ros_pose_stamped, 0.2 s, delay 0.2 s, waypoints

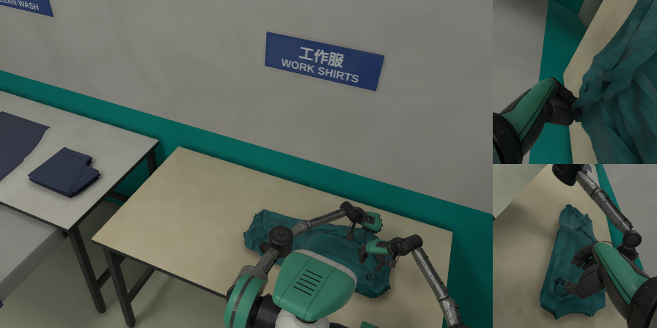R 482 -138 986, 0 0 -100, 25 97 0, 42, tips 15 18 124, 21 75 125, 4 76 125, -12 76 122, -28 78 109. L 742 -103 893, 47 1 -88, -16 98 -8, 0, tips 16 -37 125, 21 -52 126, 4 -48 126, -13 -47 122, -28 -49 109. Base. Camera -640 -115 2336, 69 31 -65, 43 -90 2
right_pose: {position: {x: 0.4821, y: -0.1381, z: 0.9861}, orientation: {x: 0.127, y: 0.992, z: -0.001, w: 0.000}}
right_gripper: {position: 0.0420}
right_thumb: {thumb_x: 0.0152, thumb_y: 0.0184, thumb_z: 0.1243}
right_index: {index_x: 0.0209, index_y: 0.0751, index_z: 0.1254}
right_middle: {middle_x: 0.0041, middle_y: 0.0757, middle_z: 0.1249}
right_ring: {ring_x: -0.0124, ring_y: 0.0757, ring_z: 0.1215}
right_little: {little_x: -0.0277, little_y: 0.0777, little_z: 0.1089}
left_pose: {position: {x: 0.7422, y: -0.1026, z: 0.8931}, orientation: {x: -0.086, y: 0.966, z: -0.017, w: 0.244}}
left_gripper: {position: 0.0000}
left_thumb: {thumb_x: 0.0163, thumb_y: -0.0373, thumb_z: 0.1247}
left_index: {index_x: 0.0212, index_y: -0.0518, index_z: 0.1260}
left_middle: {middle_x: 0.0035, middle_y: -0.0484, middle_z: 0.1259}
left_ring: {ring_x: -0.0129, ring_y: -0.0466, ring_z: 0.1219}
left_little: {little_x: -0.0280, little_y: -0.0488, little_z: 0.1094}
base: {forward: 0.0000, left: 0.0000, turn_left: 0.000}

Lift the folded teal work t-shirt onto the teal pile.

right_pose: {position: {x: 0.4816, y: -0.1381, z: 0.9852}, orientation: {x: 0.127, y: 0.992, z: -0.001, w: 0.000}}
right_gripper: {position: 0.0419}
right_thumb: {thumb_x: 0.0151, thumb_y: 0.0185, thumb_z: 0.1243}
right_index: {index_x: 0.0210, index_y: 0.0758, index_z: 0.1253}
right_middle: {middle_x: 0.0038, middle_y: 0.0752, middle_z: 0.1253}
right_ring: {ring_x: -0.0123, ring_y: 0.0759, ring_z: 0.1220}
right_little: {little_x: -0.0281, little_y: 0.0769, little_z: 0.1091}
left_pose: {position: {x: 0.7394, y: -0.1023, z: 0.9008}, orientation: {x: -0.086, y: 0.966, z: -0.017, w: 0.244}}
left_thumb: {thumb_x: 0.0214, thumb_y: -0.0804, thumb_z: 0.0994}
left_index: {index_x: 0.0185, index_y: -0.0265, index_z: 0.1126}
left_middle: {middle_x: 0.0054, middle_y: -0.0349, middle_z: 0.1175}
left_ring: {ring_x: -0.0129, ring_y: -0.0465, ring_z: 0.1219}
left_little: {little_x: -0.0271, little_y: -0.0495, little_z: 0.1094}
base: {forward: 0.0000, left: -0.0004, turn_left: 0.000}
